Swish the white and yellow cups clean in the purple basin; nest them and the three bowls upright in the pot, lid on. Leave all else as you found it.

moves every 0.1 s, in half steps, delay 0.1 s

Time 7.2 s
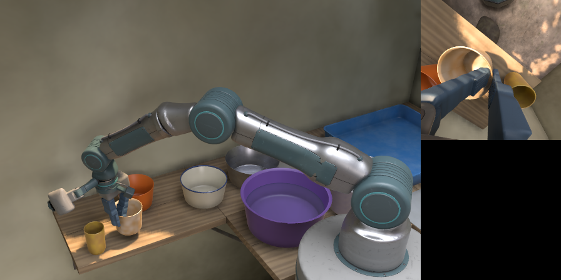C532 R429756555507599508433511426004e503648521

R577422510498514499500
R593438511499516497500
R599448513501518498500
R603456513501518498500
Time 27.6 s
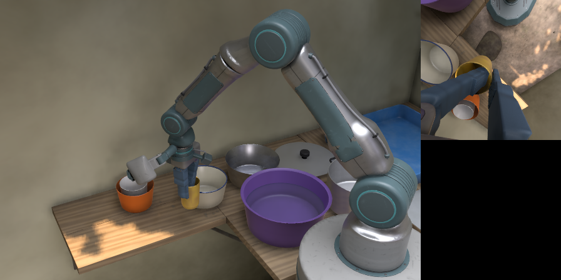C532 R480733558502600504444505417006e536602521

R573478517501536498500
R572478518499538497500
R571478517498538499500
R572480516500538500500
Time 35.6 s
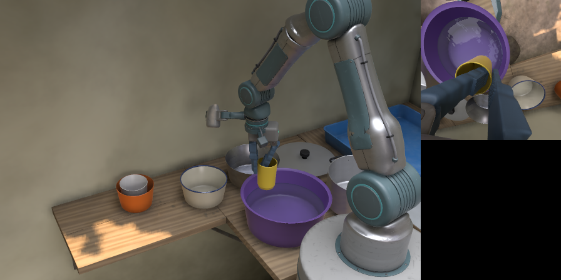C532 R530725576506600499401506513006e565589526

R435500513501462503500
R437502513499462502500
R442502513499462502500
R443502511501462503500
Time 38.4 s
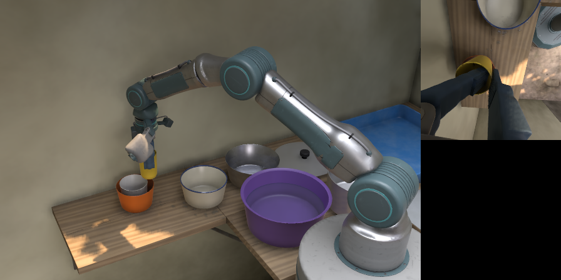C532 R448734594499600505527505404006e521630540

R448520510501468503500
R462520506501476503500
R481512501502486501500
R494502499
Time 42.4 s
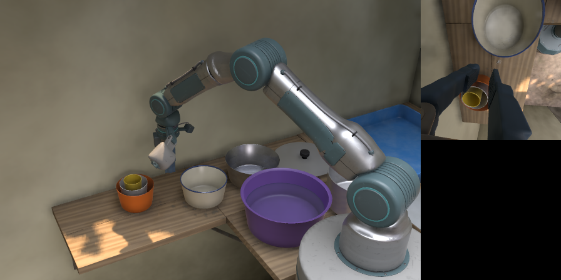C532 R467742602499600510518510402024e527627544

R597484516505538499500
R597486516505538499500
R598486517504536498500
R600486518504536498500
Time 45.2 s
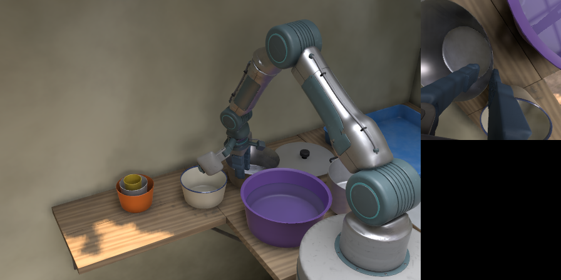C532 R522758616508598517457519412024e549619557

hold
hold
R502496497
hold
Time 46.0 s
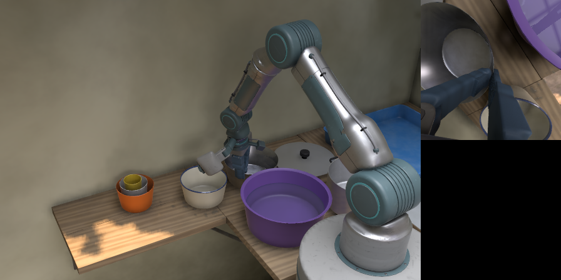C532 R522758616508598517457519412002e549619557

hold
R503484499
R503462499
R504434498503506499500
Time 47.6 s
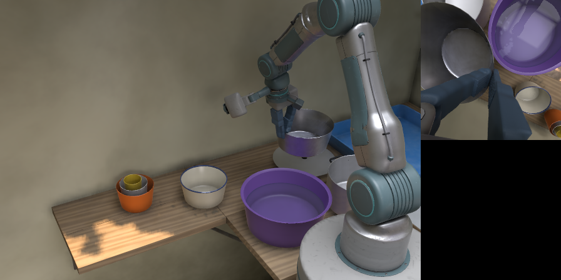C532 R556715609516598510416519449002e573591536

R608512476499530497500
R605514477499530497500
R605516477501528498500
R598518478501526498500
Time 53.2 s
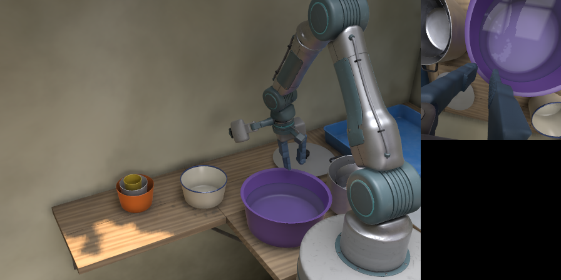C532 R556737598518598504406519473028e570597544

R391502493499488502500
R390502495501488503500
R392502496501488503500
R393502494500486504500
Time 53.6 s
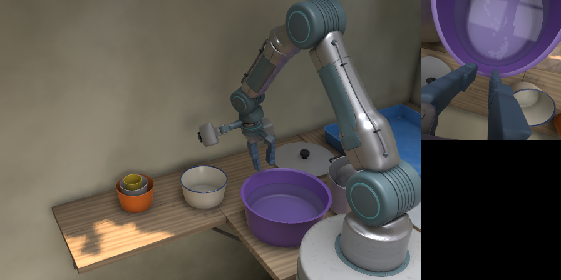C532 R533738597518598506408519464028e558601543

R391502493498486503500
R390504495501488503500
R390504495501488503500
R391506493501488503500
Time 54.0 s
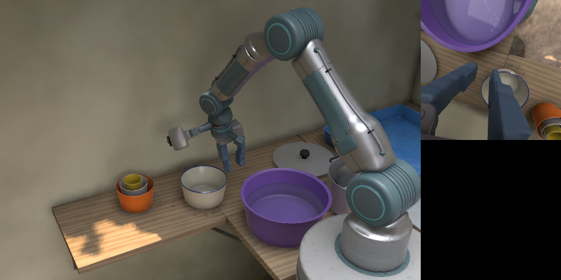C532 R509739596516598507412518456028e546607542

R393506494501488503500
R395508495501490503500
R404510495499492502500
R415514495499492502500
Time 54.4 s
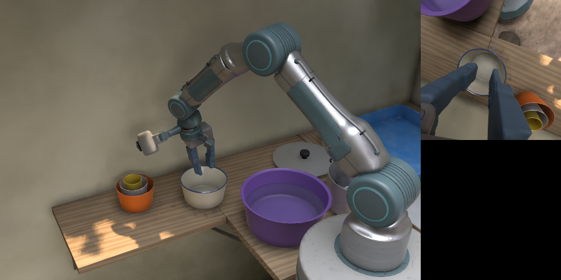C532 R486741596515598509416518449028e534616541

R436518498501494503500
R457518498501496503500
R480510498
hold
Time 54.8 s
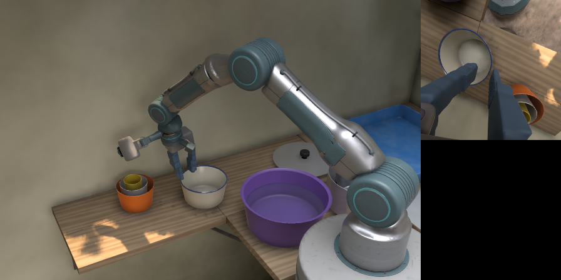C532 R474745596515599509418517446028e526625542

hold
hold
hold
hold
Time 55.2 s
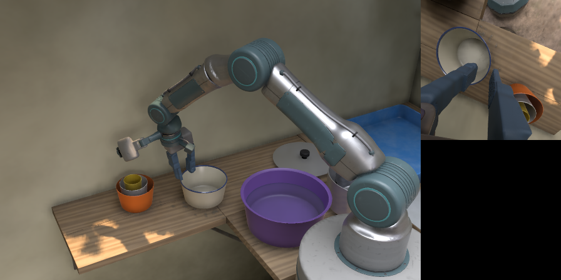C532 R474745595514599509418517446028e526626542

R501520503
R501542505
R503556506500498500500
R506554506502498501500
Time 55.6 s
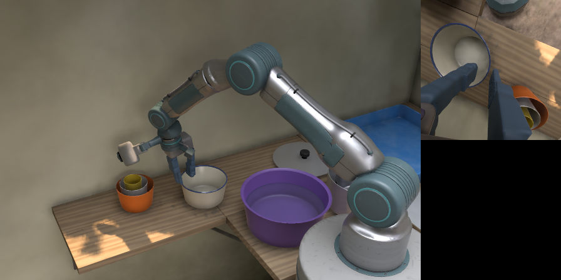C532 R473751596514599509418517446028e525629543

R509546505
R511538504
R510528503
R509520500
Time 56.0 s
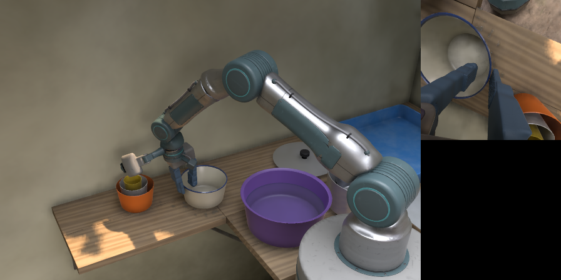C532 R475761598514599509418517445028e523635546

R504508500
hold
hold
hold
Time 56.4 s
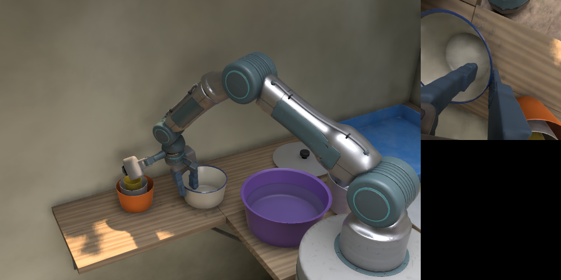C532 R475763598514599509418517445028e523637547

hold
hold
R504496498
hold
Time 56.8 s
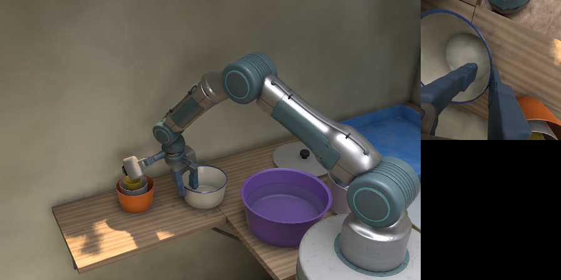C532 R475763598514599509418517445028e523637547

hold
hold
R502498497500500500472
hold
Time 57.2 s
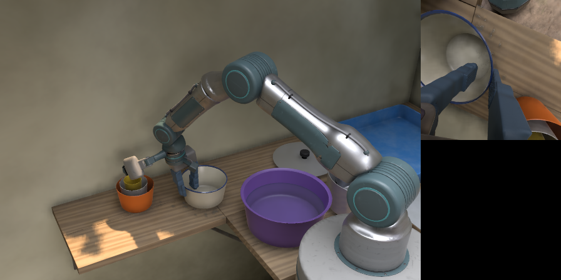C532 R476763598514599509418517445028e523636547

hold
hold
hold
hold
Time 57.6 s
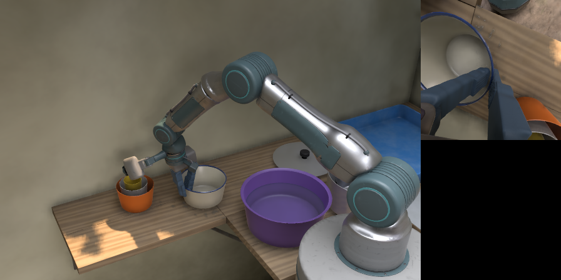C532 R476763598514599509418516445004e523636547

R501482498
R503458499
R508428498500504500500
R517402498501508498500
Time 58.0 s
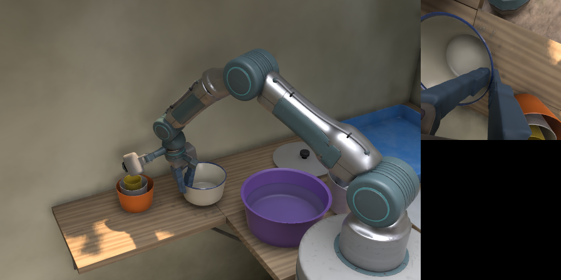C532 R476758598513599509418516446004e524634546

R531392499501510498500
R547394499501510498500
R566404501500512500500
R583418504498514499500
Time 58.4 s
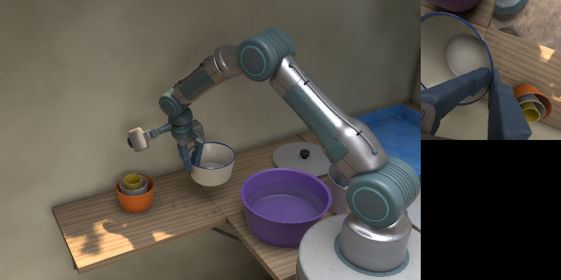C532 R483737598514599509414516452004e531620542

R597434503499514497500
R605450502499514497500
R609462503501514498500
R614474503501516498500
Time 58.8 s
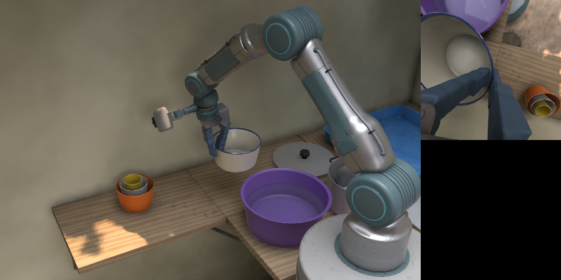C532 R504725599514599507409516461004e545606539

R618484503499516497500
R618492503499516497500
R617496505501516498500
R615498504501516498500
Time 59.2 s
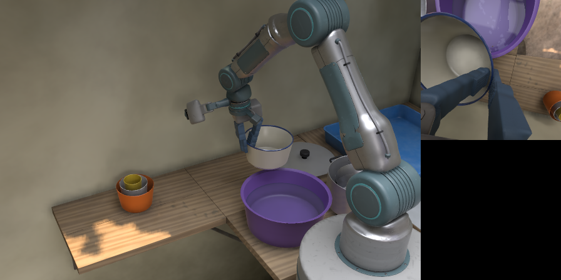C532 R528722601515599505405516471004e558598538

R616500502499514497500
R616502502499514497500
R618502503501516498500
R617502505501516498500
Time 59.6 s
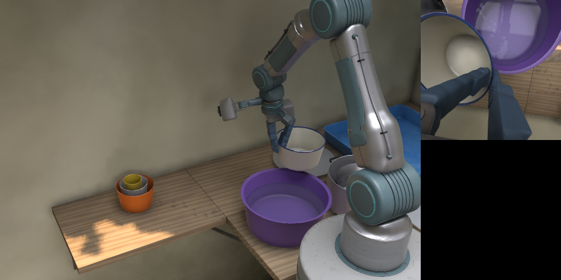C532 R552723602515599503403516482004e570593538

R617502505501514498500
R615504504500514496500
R616506502500514496500
R615508504501512498500
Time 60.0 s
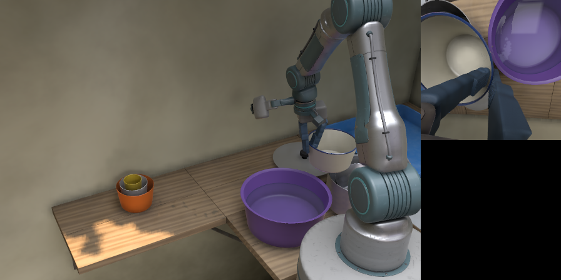C532 R577725603516599501402516493004e581591539

R611510504501512498500
R601512505501510498500
R581514503499508497500
R562518501499506497500
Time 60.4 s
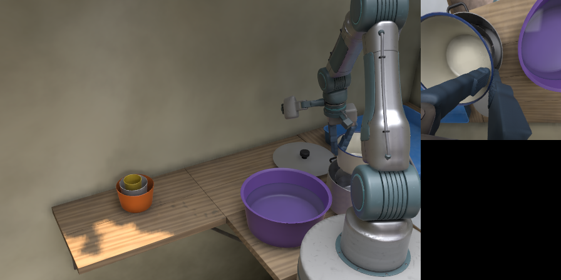C532 R599727604516599500401516500004e591592541

R537516500
hold
R501500498501500498500
hold
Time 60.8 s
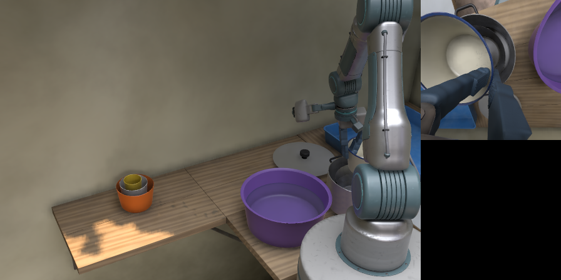C532 R606730604516599499401517502004e595593544

hold
R501496498
R501500498
R503518499
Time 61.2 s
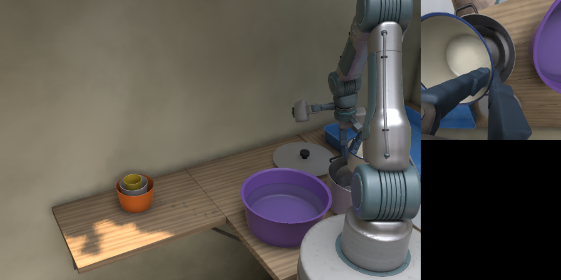C532 R606730604517599499401517503004e595593544

R503540499
R503558499498500499500
R501566498
R501566498
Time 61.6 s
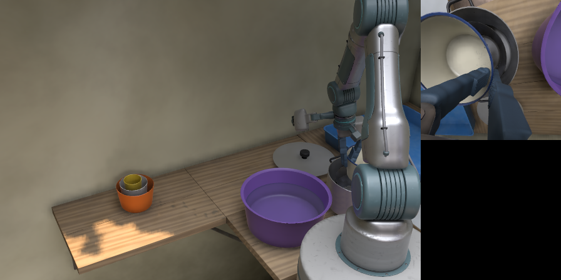C532 R606740605517599498401517502004e595598550

R501560498501500498500
R499552497
R499546497
R501538498
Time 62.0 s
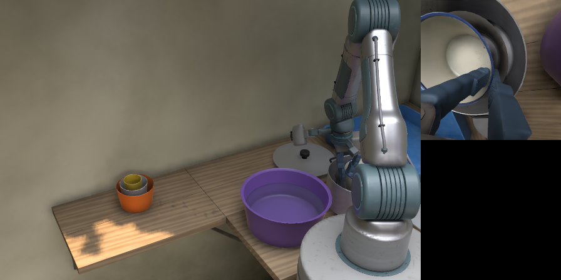C532 R606753605517599498402517502004e595606559

R501530498
R501522498
R499514497
R501506498
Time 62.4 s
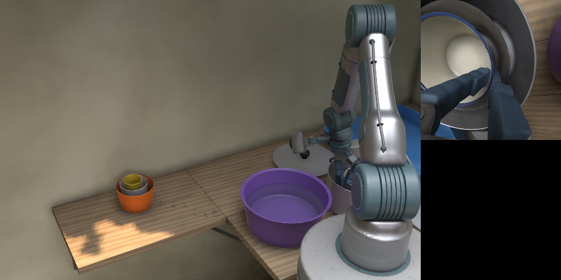C532 R606760605517599498401517502004e595610564

R501500498
hold
hold
R501498498500500500540
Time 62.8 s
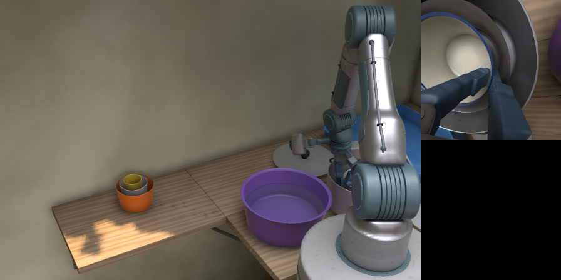C532 R606761605517599498401517502004e595611564

R501498498500500500540
R501496498500500500540
R499496497500500500540
R499498497500500500540
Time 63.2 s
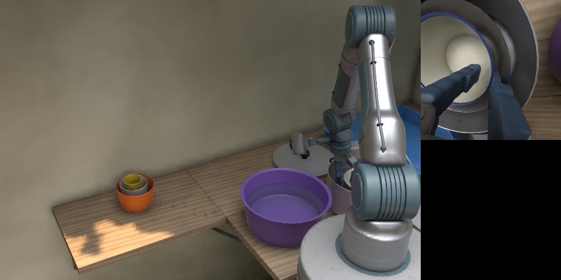C532 R606761605517599498401517502035e595611564

R499498497500500500523
R501498498
hold
R499486497
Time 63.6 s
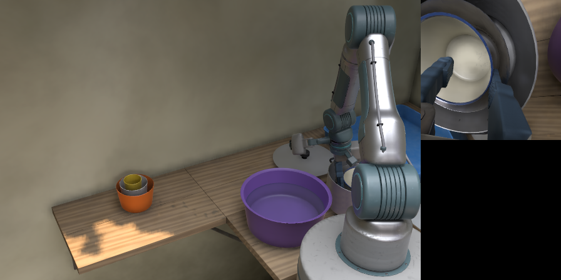C532 R606761605517599498401517503069e595611564

R494466499
R491448500
R489440499
R479440497500496500500
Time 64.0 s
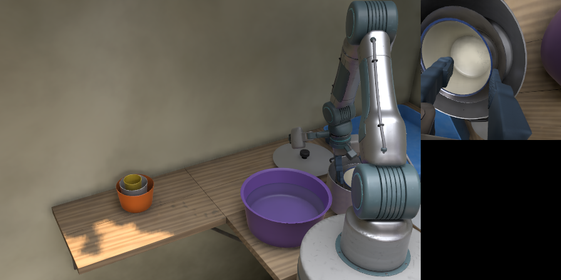C532 R605753605517599499401517502069e594607561

R457442494500490500500
R430450490500480500500
R407462486500472500500
R392474484497466501500
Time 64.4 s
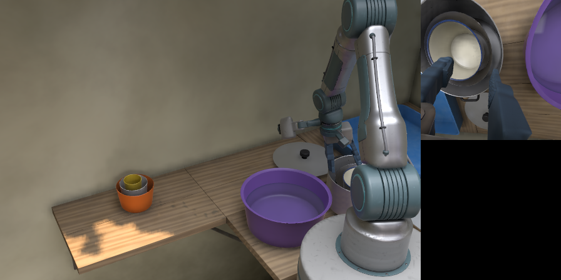C532 R594742603517599501402517492069e589600552

R389482485497462501500
R392486484499460502500
R394490483499460502500
R397494483498460503500
